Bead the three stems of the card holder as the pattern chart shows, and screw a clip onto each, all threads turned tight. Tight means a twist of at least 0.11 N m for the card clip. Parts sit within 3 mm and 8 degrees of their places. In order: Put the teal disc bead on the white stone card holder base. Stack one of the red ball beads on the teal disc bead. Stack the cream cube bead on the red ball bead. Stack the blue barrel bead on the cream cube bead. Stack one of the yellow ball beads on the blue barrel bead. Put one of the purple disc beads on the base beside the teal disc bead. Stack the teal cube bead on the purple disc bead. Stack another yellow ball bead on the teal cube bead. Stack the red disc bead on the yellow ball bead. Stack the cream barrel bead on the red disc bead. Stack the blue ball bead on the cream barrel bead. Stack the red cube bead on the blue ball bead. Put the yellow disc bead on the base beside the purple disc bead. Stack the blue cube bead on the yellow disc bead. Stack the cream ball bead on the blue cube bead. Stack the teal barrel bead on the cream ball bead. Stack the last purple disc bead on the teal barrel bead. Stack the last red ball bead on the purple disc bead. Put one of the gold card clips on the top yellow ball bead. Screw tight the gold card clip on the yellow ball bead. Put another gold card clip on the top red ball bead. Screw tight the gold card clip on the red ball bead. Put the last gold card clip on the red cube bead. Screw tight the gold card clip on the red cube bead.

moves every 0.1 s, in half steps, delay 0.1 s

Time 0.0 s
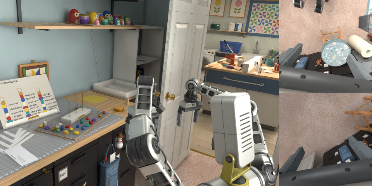C516 R575631571500600500417500444110e637594540 L510611483500600500417500444110e510589419

hold
R500496500 L500496500
R500488500e500488500 L500488500e500488500
R500478500e500476500 L500478500e500476500
R500468500e502464500 L500468500e498466498
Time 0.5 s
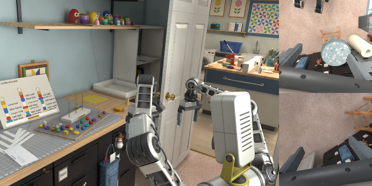C516 R575629571500600500417500444110e637594540 L510609483500600500417500444110e510588419

R500458500e500460500 L500458500e500460500
R500448500e498456500 L500448500e504454502
R500448500e496456498 L500448500e503454504
R500454500e498456498 L500454500e502456502
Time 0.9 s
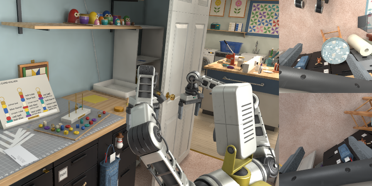C516 R575619571500600500417500444110e637585540 L510599483500600500417500444110e511580419

R500458500e500458500 L500458500e500458500
R500458500e500458500 L500458500e500458500
R500456500e500458500 L500456500e500458500
R500458500e500458500 L500460500e500458500
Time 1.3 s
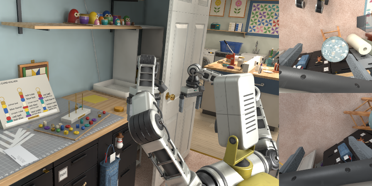C516 R575610571500600500417500444110e637576539 L510590483500600500417500444110e511571419

R500460500e500458500 L500460500e500458500
R500458500e500458500 L500458500e500458500
R500460500e500458500 L500458500e498458500
R500460500e500458500 L500460500e498458500
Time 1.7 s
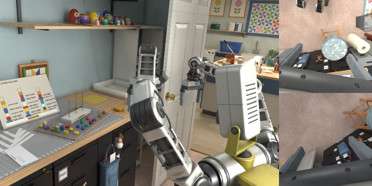C516 R575601571500600500417500444110e637567539 L510581483500600500417500444110e511562419

R500460500e500458502 L500460500e500458498
R500456500e500458500 L500458500e500458500
R500458500e500458500 L500456500e500458500
R500458500e500458500 L500458500e500458500
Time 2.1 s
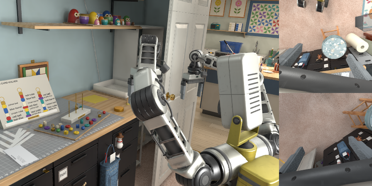C516 R575592571500600500417500444110e637558540 L510572483500600500417500444110e511553419

R500458500e500458500 L500460500e500458500
R500460500e500458500 L500460500e500458500
R500466500e502460502 L500464500e498460498
R500474500e506464503 L500474500e495466495
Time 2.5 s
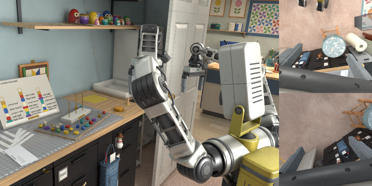C516 R575583571500600500417500444110e637549539 L510563483500600500417500444110e511544419

R500486500e504478502 L500486500e497480496
L500496500
hold
hold
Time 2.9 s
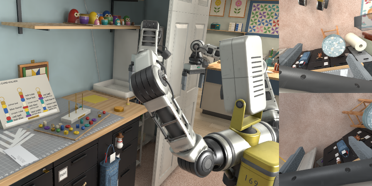C516 R575581571500600500417500444110e637544540 L510561483500600500417500444110e510539419

hold
B500500499
B500500493
B500500482
B500500468
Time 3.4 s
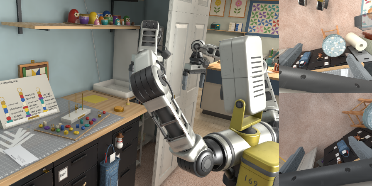C516 R576581571500600500416500445110e638544540 L511561484500600500416500445110e510539419

R502500502 L502500502 B500500455
R504500502 B500500444
B500500435
B500500428
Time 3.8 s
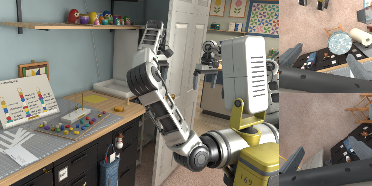C516 R594581574500600500409500458110e649545535 L517561497500600500409500457110e507539431

L502498502 B500500425
B500500423
L500500500 B500500424
B500500428
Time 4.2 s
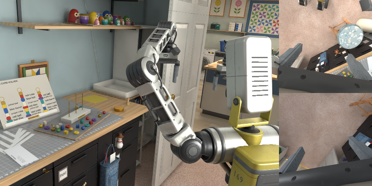C516 R622581573500600500402500479110e667545523 L530561516500600500402500479110e506539453

B500500435
B500500443
B500500453
B500500465
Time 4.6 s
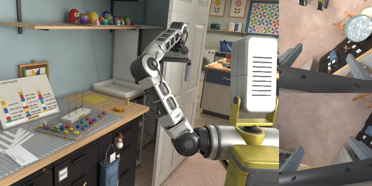C516 R643581569500600500400500495110e680545510 L542561527500600500400500495110e508539473

R498500500 B500500479
L498500500
R496500499 L496500498 B504500501
B510500506
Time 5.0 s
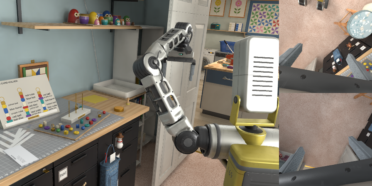C516 R651581566500600500400500503110e684545504 L548561532500600500400500502110e510539480

B518500509
B524500512
B531500516
R500500502 L500500502 B537501520
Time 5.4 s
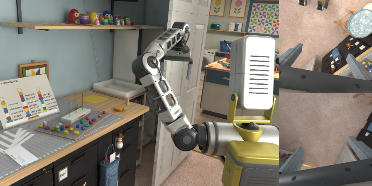C516 R648581573500600500400500500110e683544513 L546561536500600500400500500110e509539484

B543501523
R498502504 B549501525
B554501528
R500500502 B558502531
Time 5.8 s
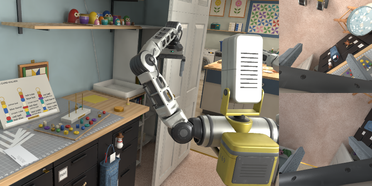C516 R638581597500600500400500493110e678545536 L539561552500600500400500492110e507539495

B562502533
B566502535
L498500500 B569502537
B571503538
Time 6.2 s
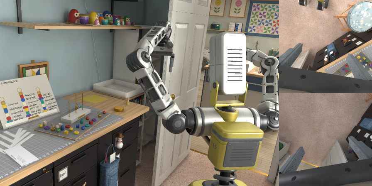C516 R623581627500600500402500483110e669545569 L528561572500600500402500483110e503539512

R498500500 B573503539
B574503539
B574503539
B574503539
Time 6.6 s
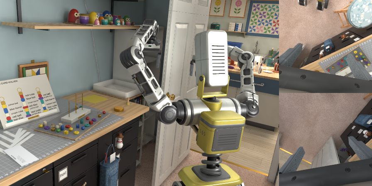C516 R601581659500600500404500471110e654545606 L513561594500600500404500471110e495539530

B573502539
B572502539
B570502537
L500500500 B567503535
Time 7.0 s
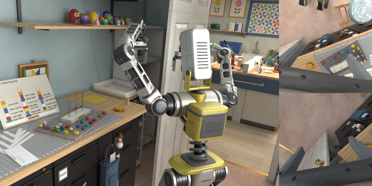C516 R576581688500600500408500460110e634545642 L496561613500600500408500460110e485539548

B563502534
B559502532
B554501529
B549501526
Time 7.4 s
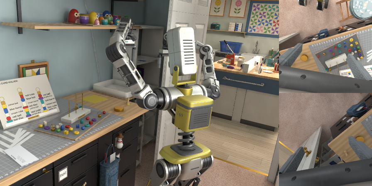C516 R552581710500600500412500452110e614545671 L480561628500600500412500452110e475539563

B544501524
B539501521
B533501517
L502500500 B526500513
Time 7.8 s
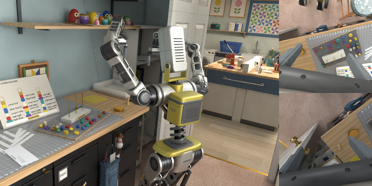C516 R534581724500600500416500446110e597545690 L468561637500600500416500446110e467539572

R504498499 B519500510
R504498499 B512500507
hold
B501500494
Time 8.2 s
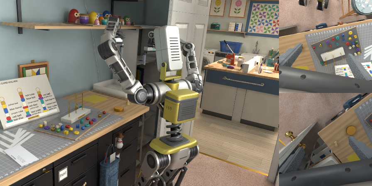C516 R527581730500600500417500444110e590545699 L463561641500600500417500444110e463539577

B499500482
B500500468
R502502502 B500500456
L500500502 B501500445
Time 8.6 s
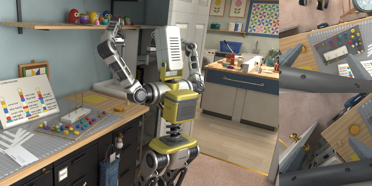C516 R533580730500600500415500448110e594545697 L465561645500600500415500448110e462539581

L502500502 B500500436
R502500500 B500500429
B500500424
R502498500 B500500423
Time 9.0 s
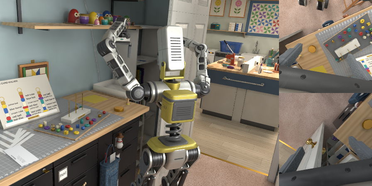C516 R560581733500600500406500467110e610545689 L475561664500600500406500467110e459539600

B500500424
B500500428
B500500434
B500500443
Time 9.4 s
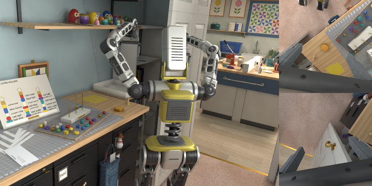C516 R584581730500600500401500486110e627545675 L488561680500600500401500486110e459539622

B500500454
R498500500 L498500500 B500500467
B500500480
R496500499
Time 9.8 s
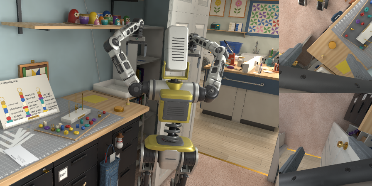C516 R602581725500600500400500501110e636545665 L499561689500600500400500501110e463539636

L496500498
hold
L500500500
hold
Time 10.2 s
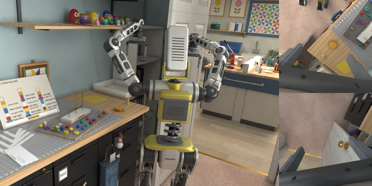C516 R602580725500600500400500501110e636545664 L499561689500600500400500501110e463539637

hold
hold
L483510492496474499496
L466522482490444499490
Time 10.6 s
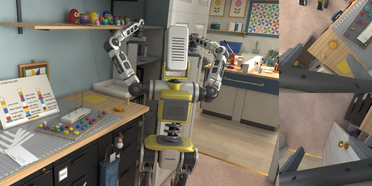C516 R602581725500600500400500501110e636545664 L499561689500600500400500500110e463539637

L449532473484418496500
L441538470483404492494
L437542470483396488500
L437542470486394486494
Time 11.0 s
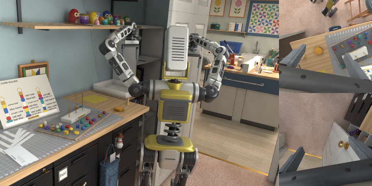C516 R602581725500600500400500501110e636545664 L490567685506599491414500449094e457542631

L439540472488394484500
L441540474492394483493e457546430
L438540478496394481500e460554422
L438540480498394482494e464564419
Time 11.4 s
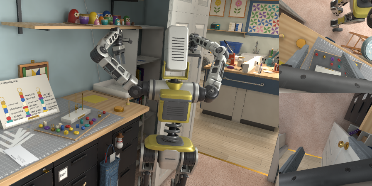C516 R602581725500600500400500501110e636545664 L475577678526596497484501401081e446551618

L436540482502394482500e475566412
L434540481506394483494e495556401
L432538481510394483500e518540389
L428538481514394486494e536530390
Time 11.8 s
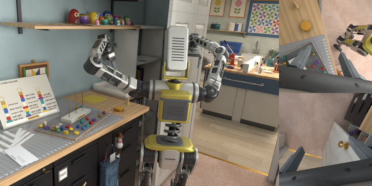C516 R602581725500600500400500501110e636545664 L463585675533592520550501414069e441564599

L424540480515394490500e532548403
L420540480517394494494e518574422
L418540477519394496500e512584439
L418540475518394498493e510580455
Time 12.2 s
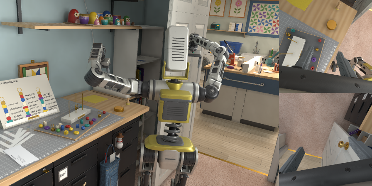C516 R603581725500600500400500501110e636545664 L447593671513586550597501474057e447575578

L417540471518394504500e504578472
L419536472517396508497e497562490
L431528473513412508500e501526494
L448522477509434507500e500506498
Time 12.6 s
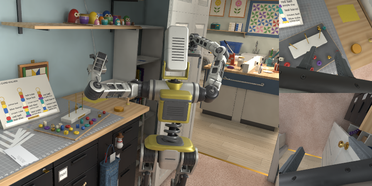C516 R602581725500600500400500501110e636545664 L428603665465577553583500555047e448592571

L472512486503462504500e496502501
L491504495502486502500
hold
hold
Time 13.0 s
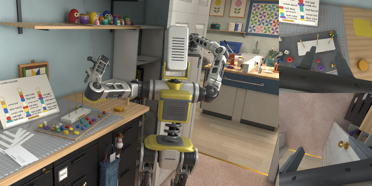C516 R602581725500600500400500501110e636544664 L423605663451574546568499573047e447593571

L501522494498524500500e510544483
L502544486498550500500e519602478
L505560478500568500500e533622478
L509566477500576500500e543606477
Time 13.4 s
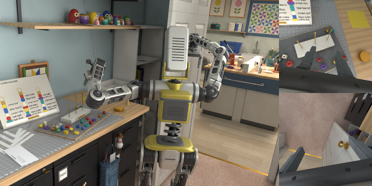C516 R603580725500600500400500501110e636545664 L423611661463574556583500555047e449603569

L509574475500582500493e534610502
L512580469500590500500e522600519
L512586465500596502500e511566522
L511586461500598502500e498520512
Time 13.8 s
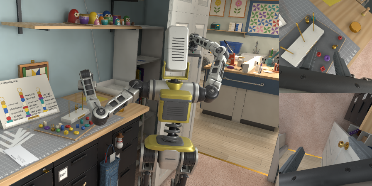C516 R602581725500600500400500501110e636545664 L425627655503574567600499497040e457626568

L511586459500598502500
L510586455500598502500e468462510
L508586453500598502500e457424507
L505586448498598502500e443398519
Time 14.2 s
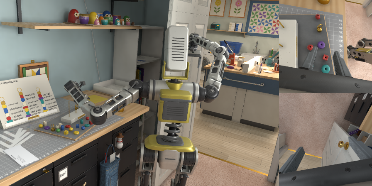C516 R602581725500600500400500501110e636545664 L428646646546574549573500432040e454626571

L502578452500588502500e441404535
L499564462500574500500e450424544
L499544474500550502500e465452538
L500520488500524502500e483476520
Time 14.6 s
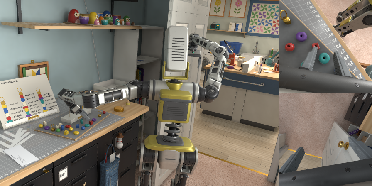C516 R602581725500600500400500501110e636545664 L428661637566574514522499402040e443608577

hold
hold
hold
L502520500
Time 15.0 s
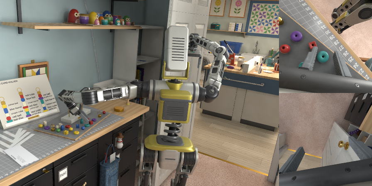C516 R602581725500600500400500501110e636545664 L428662636566574511516499401040e441605580

L502540500
L500544502
L500536502
L500520500
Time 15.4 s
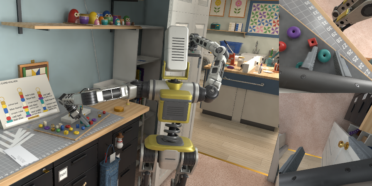C516 R602581725500600500400500501110e636545664 L428669636566574511516499401040e440606581

hold
hold
L500500500502500500460
hold
hold
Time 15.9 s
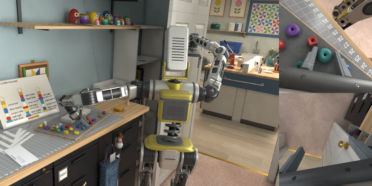C516 R602581725500600500400500501110e636545664 L428671636566574511516500401039e440607581

hold
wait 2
L489470505500492500500
L476440511500480500500
L451424518498458500500e510490485
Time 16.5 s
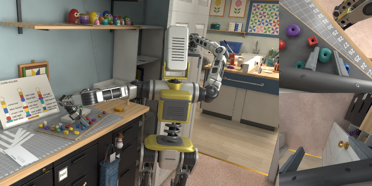C516 R602581725500600500400500501110e636545664 L427669636566574513518501402032e440606581

L428422527500436500500
L413420533500428498500
L409420533500426500500
L407422533500426500500
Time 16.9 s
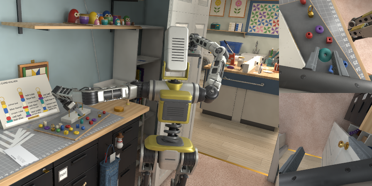C516 R602581725500600500400500501110e636545664 L416655640558575533550500413032e441603579

L410424529502428500500
L422436524502438500500
L439452518500452500500
L466472510500474500500
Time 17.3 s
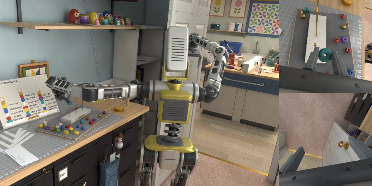C516 R602581725500600500400500501110e636545664 L395637648531574559589500454032e441598579

hold
hold
L500502500500500502500
hold
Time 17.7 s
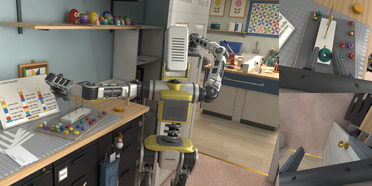C516 R602581725500600500400500501110e636545664 L391633649524574563594500465032e441597579

L500500500
L502500502e498510500
L507502521e498508504
L511506538
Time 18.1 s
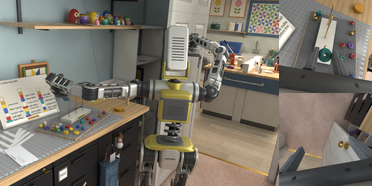C516 R602580725500600500400500501110e636544664 L391633649523574563594501465032e441598579

L512512534
L507518521
L503538508
L500558502
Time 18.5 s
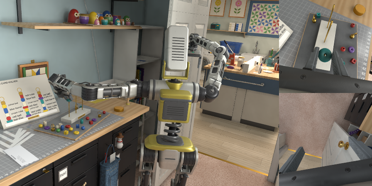C516 R603581725500600500400500501110e637544664 L393636655523575562594500465032e440598580

L500586500
L498606500
L498604500
L500584500500500500515e499534508
